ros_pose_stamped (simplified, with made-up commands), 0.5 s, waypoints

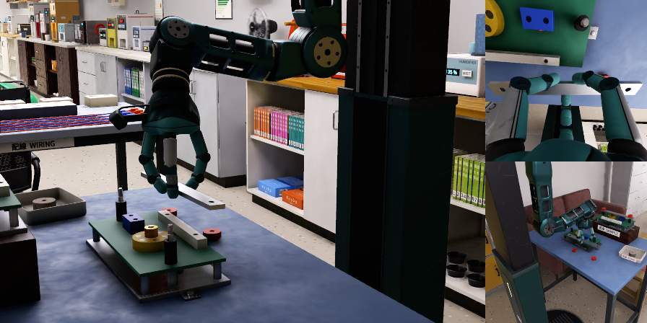R 342 40 926, -1 -1 -100, -38 -92 1, 29, tips 0 -21 151, 18 10 151, -24 14 153. Base. Camera 681 1061 1202, -40 -89 -21, -91 41 -1
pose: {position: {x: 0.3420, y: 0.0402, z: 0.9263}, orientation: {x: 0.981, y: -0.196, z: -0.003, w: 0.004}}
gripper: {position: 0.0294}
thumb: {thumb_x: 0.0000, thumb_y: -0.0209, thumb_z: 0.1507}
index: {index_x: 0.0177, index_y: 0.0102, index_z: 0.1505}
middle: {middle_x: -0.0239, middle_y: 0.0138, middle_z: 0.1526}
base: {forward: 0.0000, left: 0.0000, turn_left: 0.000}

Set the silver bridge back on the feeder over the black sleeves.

pose: {position: {x: 0.4132, y: 0.1189, z: 0.9575}, orientation: {x: 0.973, y: -0.231, z: -0.002, w: 0.001}}
gripper: {position: 0.0144}
thumb: {thumb_x: 0.0000, thumb_y: -0.0148, thumb_z: 0.1481}
index: {index_x: 0.0086, index_y: 0.0050, index_z: 0.1461}
middle: {middle_x: -0.0084, middle_y: 0.0055, middle_z: 0.1462}
